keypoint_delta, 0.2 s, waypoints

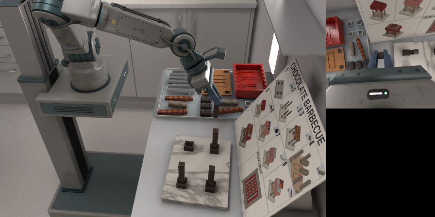R 140 616 788, 50 86 -9, -17 0 -99, 15. Base. Camera 1637, -3 63 77, 100 5 0

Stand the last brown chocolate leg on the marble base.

R431489428496500491504500520 B500500500
